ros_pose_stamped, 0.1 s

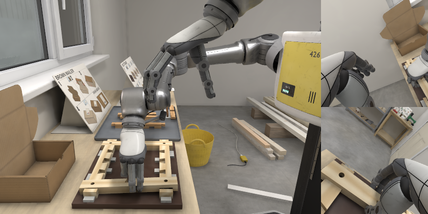R 682 82 48, 3 1 -100, 21 98 1, 30, tips 15 28 134, 26 74 135, 8 74 136, -11 47 60. L 603 204 330, 0 0 -100, -100 0 0, 104, tips 9 10 133, 25 -112 135, 6 -113 135, -11 -113 131. Base. Camera 743 645 448, -21 -93 -31, -98 22 1
right_pose: {position: {x: 0.6821, y: 0.0819, z: 0.0485}, orientation: {x: 0.105, y: 0.994, z: 0.005, w: 0.013}}
right_gripper: {position: 0.0301}
right_thumb: {thumb_x: 0.0148, thumb_y: 0.0276, thumb_z: 0.1341}
right_index: {index_x: 0.0260, index_y: 0.0738, index_z: 0.1352}
right_middle: {middle_x: 0.0080, middle_y: 0.0740, middle_z: 0.1358}
right_ring: {ring_x: -0.0110, ring_y: 0.0469, ring_z: 0.0603}
left_pose: {position: {x: 0.6026, y: 0.2041, z: 0.3305}, orientation: {x: 0.707, y: -0.707, z: -0.001, w: 0.001}}
left_gripper: {position: 0.1037}
left_thumb: {thumb_x: 0.0088, thumb_y: 0.0099, thumb_z: 0.1331}
left_index: {index_x: 0.0249, index_y: -0.1125, index_z: 0.1348}
left_middle: {middle_x: 0.0065, middle_y: -0.1126, middle_z: 0.1353}
left_ring: {ring_x: -0.0114, ring_y: -0.1132, ring_z: 0.1313}
base: {forward: 0.0000, left: 0.0000, turn_left: 0.000}

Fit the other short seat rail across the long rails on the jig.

right_pose: {position: {x: 0.6834, y: 0.0837, z: 0.0482}, orientation: {x: 0.105, y: 0.994, z: 0.005, w: 0.013}}
right_gripper: {position: 0.0151}
right_thumb: {thumb_x: 0.0128, thumb_y: 0.0577, thumb_z: 0.1242}
right_index: {index_x: 0.0235, index_y: 0.0592, index_z: 0.1314}
right_middle: {middle_x: 0.0068, middle_y: 0.0590, middle_z: 0.1298}
right_ring: {ring_x: -0.0109, ring_y: 0.0470, ring_z: 0.0604}
left_pose: {position: {x: 0.6027, y: 0.2036, z: 0.3305}, orientation: {x: 0.707, y: -0.707, z: -0.002, w: 0.000}}
base: {forward: 0.0002, left: 0.0001, turn_left: 0.000}
